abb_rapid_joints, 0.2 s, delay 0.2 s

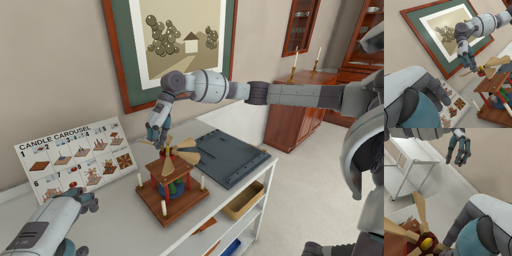R joints 106 9 -71 78 96 -69 -36, 723 249 264, 6 7 -100, -17 98 6, 0, tips 21 43 153, 24 70 155, 9 56 78. L joints 29 50 43 99 104 -89 -46, 559 600 296, 37 -35 -86, -61 60 -51, 62, tips 22 -17 153, 30 -99 154, 6 -99 154. Torso joints 447. Camera 224 640 664, 56 -68 -47, -77 -63 -2
T_ROB_R: MoveAbsJ [106.2,9.1,-70.8,78.4,95.7,-69.1,-36.3], vmax, fine, tool0;
T_ROB_R: g_MoveTo 0.0;
T_ROB_R: Set_thumb [21.4,43.0,152.8];
T_ROB_R: Set_index [24.3,69.6,155.0];
T_ROB_R: Set_middle [9.0,56.1,78.4];
T_ROB_L: MoveAbsJ [28.8,50.2,42.9,98.8,103.7,-88.8,-45.8], vmax, fine, tool0;
T_ROB_L: g_MoveTo 61.6;
T_ROB_L: Set_thumb [21.5,-17.1,153.3];
T_ROB_L: Set_index [29.7,-99.4,154.5];
T_ROB_L: Set_middle [6.0,-98.8,154.5];
Set_torso [447.4];

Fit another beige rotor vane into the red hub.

T_ROB_R: MoveAbsJ [105.5,9.2,-71.0,78.6,95.2,-68.7,-36.4], vmax, fine, tool0;
T_ROB_R: Set_thumb [22.6,55.5,149.1];
T_ROB_R: Set_index [26.4,56.1,150.2];
T_ROB_R: Set_middle [9.0,56.1,78.3];
T_ROB_L: g_MoveTo 61.8;
T_ROB_L: Set_thumb [21.7,-17.0,153.3];
T_ROB_L: Set_index [29.7,-99.7,154.8];
T_ROB_L: Set_middle [6.0,-99.0,154.5];
